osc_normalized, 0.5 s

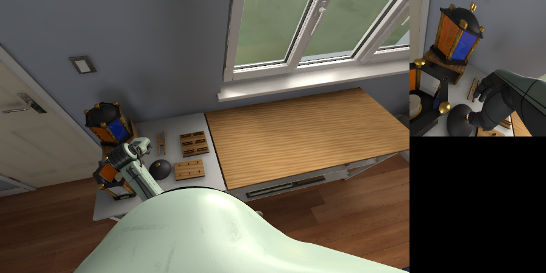R 532 214 944, -1 0 -100, 99 -11 -1, 36, tips 20 29 148, 31 83 150, 8 84 150, -13 49 79. Base. Camera 101 -13 1667, 56 -10 -82, -18 -98 0

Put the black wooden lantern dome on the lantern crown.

[0.092, -0.231, -0.474, -0.006, -0.001, 0.211, 0.38, 0.000, 0.000, 0.000, 0.000, 0.000, 0.000, 0.000, 0.000, 0.000, 0.000, 0.000, 0.000, 0.000, 0.000, 0.000]
